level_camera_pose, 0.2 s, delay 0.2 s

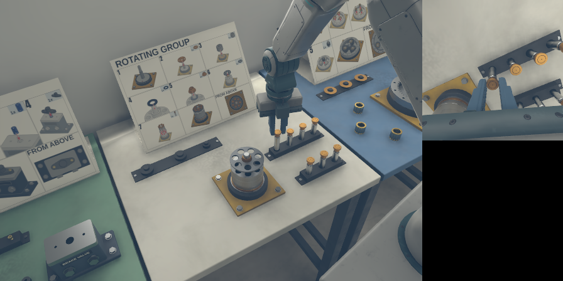R 127 647 698, 1 100 0, 99 -1 11, 20. Camera 746, -7 69 72, 100 10 0
R532662424501600500599499511020

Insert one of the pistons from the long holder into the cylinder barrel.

R531639424501600500599499511000
